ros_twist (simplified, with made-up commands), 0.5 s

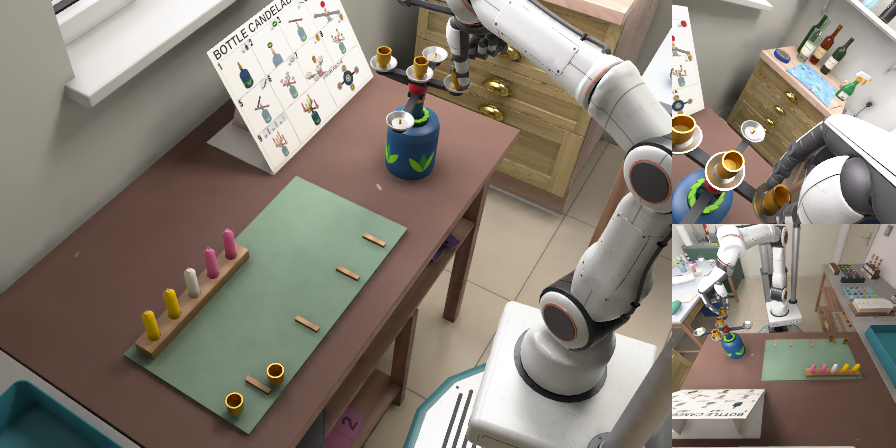R 393 -342 1059, 1 0 -100, 0 -100 0, 2, tips 7 50 177, 36 83 178, 9 63 98, -14 59 88, -31 57 79. Camera 187 834 1934, 24 -62 -75, -93 -37 1

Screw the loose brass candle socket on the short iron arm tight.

twist: {linear: {x: -0.001, y: 0.000, z: 0.000}, angular: {x: 0.00, y: 0.00, z: 0.00}}
gripper: {position: 0.000}
thumb: {thumb_x: 0.014, thumb_y: 0.001, thumb_z: -0.006}
index: {index_x: -0.016, index_y: 0.003, index_z: -0.002}
middle: {middle_x: 0.000, middle_y: 0.000, middle_z: 0.000}
ring: {ring_x: 0.000, ring_y: 0.000, ring_z: 0.000}
little: {little_x: 0.000, little_y: 0.000, little_z: 0.000}
